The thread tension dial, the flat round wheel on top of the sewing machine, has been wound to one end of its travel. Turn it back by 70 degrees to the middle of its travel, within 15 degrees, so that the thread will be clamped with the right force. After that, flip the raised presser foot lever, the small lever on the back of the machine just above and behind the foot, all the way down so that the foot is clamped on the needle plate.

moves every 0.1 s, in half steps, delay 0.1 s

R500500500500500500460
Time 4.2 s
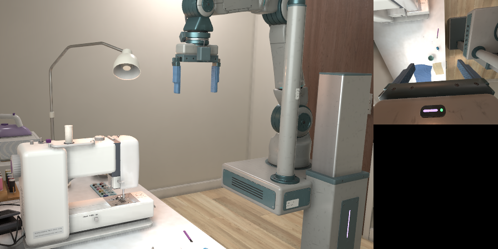C510 R505522516499600499586501550110e573457573

R489504506500500500460
R472510511500498500460
R446518521500494500467
R420526532500492500500
R403534539500490500500
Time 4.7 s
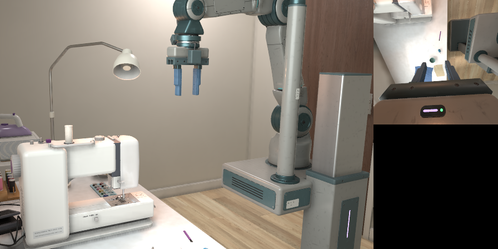C510 R497525520499600500585501553047e569458572

R396536541500488500500
R394536542500488500500
R394536542500486500500
R394538542500486500500
R396540541500486500500
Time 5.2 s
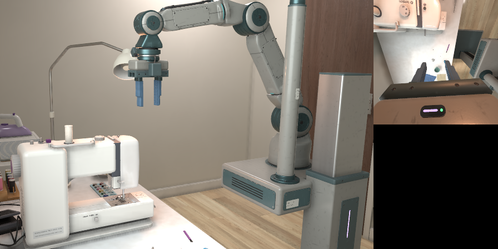C510 R468535531500600500578500563047e549466570

R397542541501486502500
R397546541501486502500
R401550539501488502500
R407554538500490500500
R427548529500494500500
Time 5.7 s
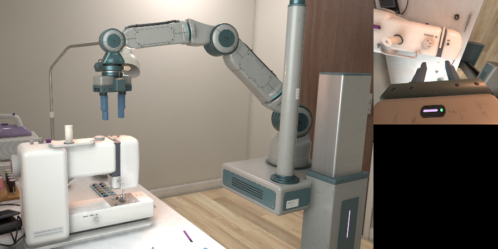C510 R440547542500600500570500572047e525484570

R450538520
R476522510499498503500
R492508502
hold
hold
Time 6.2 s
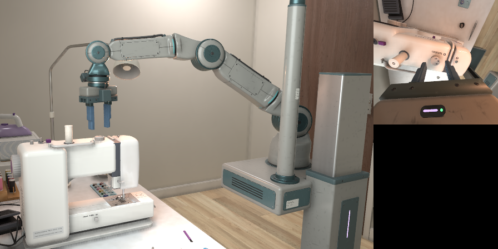C510 R430554546500600500568500574047e515496570

R500500500
R500506500
R502516499
R501530497
R501536497
R501532497
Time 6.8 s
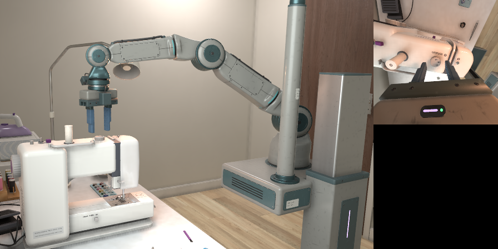C510 R430558546500600500568500574047e515496570

R500522500
R500512500
R500502500500500500475
hold
hold
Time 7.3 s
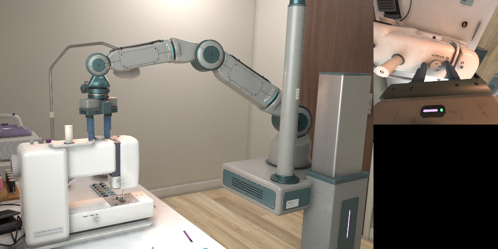C510 R430563546500600500568500573039e515497570

hold
R502500499500498500500
R502500499500484500500
R502500499500466500500
R500500500500448500500
R500500500500436500500
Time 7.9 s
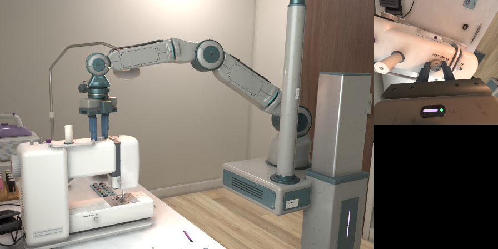C510 R430563546500600500559500581032e514497571

R500500500500428500500
R502500499500424500500
R502500499500426500500
R503500501499428498500
R503500501499436498500
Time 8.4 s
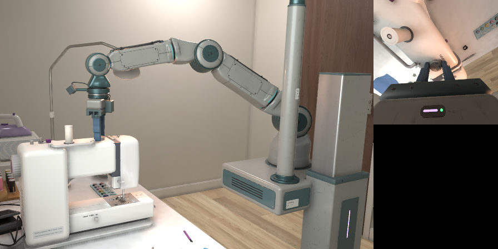C510 R430563545500600500492500600032e514497574

R503500501499446498500
R503500501499460498500
R503498501499472498500
hold
R502498499500494500500
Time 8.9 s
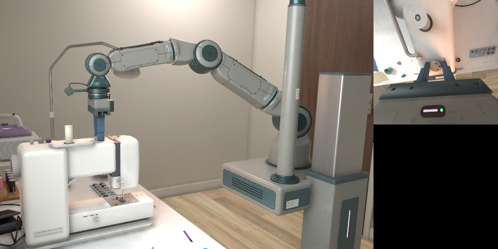C510 R430563545500600501456499590032e513498575

hold
hold
R501498502498500501515
hold
hold
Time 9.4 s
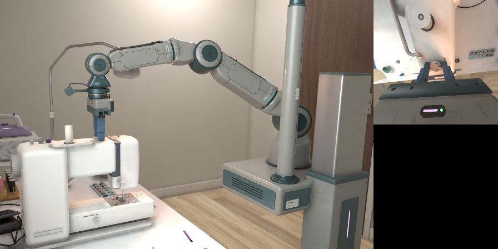C510 R430563545500600500454500589046e513497575

hold
R502498499
R502478499502500499500
R508460493507498502500
R539466471520498510500
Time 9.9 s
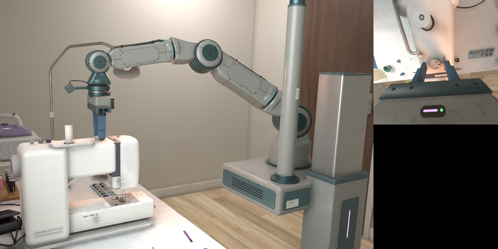C510 R430560546499600501454499589047e513497575

R572484448533498519460
R588512439543498524460
R580542448548496527460
R549576476548496527489
R521600502546496525500
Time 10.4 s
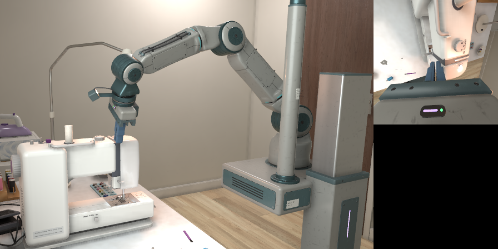C510 R449566533477589539456455578003e530483556

R503610516538498522500
R496604520531498518500
R495584516518498509500
R497566511
R498550507
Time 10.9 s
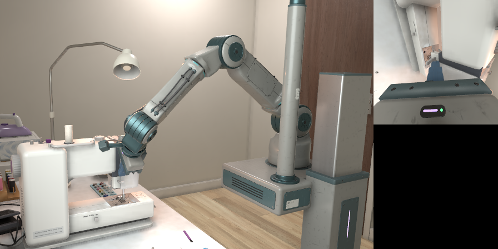C510 R449590536466574558462433564000e527493544

R499542504
R499538503
R499536503
R499530503
R501520502
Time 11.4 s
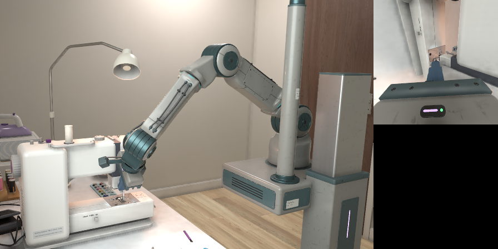C510 R449601538466574558462433564000e524500542

R501512502
R501510502500500500500
hold
hold
R506498492
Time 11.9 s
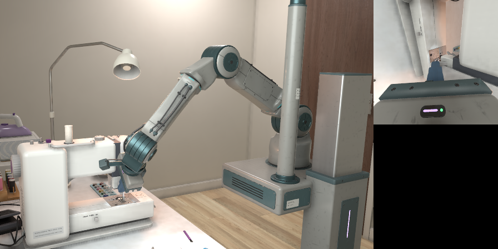C510 R449602538465574558463432564000e523501541

R512484479
R522456464
R532432450500500500540
R535424443500500500540
R533430446500500500540
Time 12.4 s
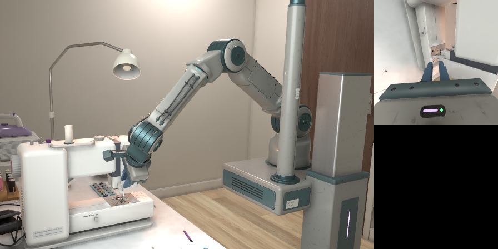C510 R454591529466574558462433564031e528496539

R525446459500500500540
R517464474500500500540
R508484487500502500530
hold
R498500501500500500500
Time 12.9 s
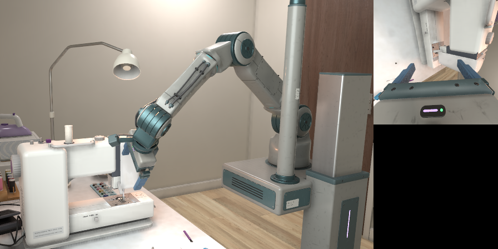C510 R459581520466574558463433564110e533491538

hold
hold
hold
hold
hold
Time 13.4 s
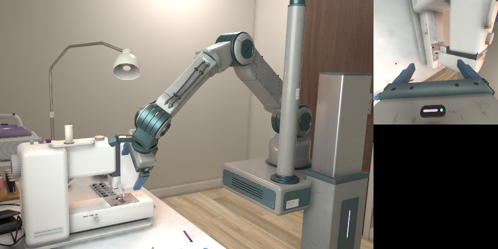C510 R459581520466574558463433564110e533492538

hold
hold
hold
hold
hold
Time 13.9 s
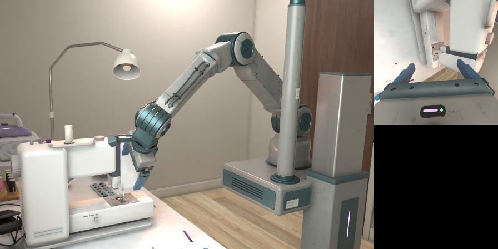C510 R459581520466574558463433564110e533492538

done
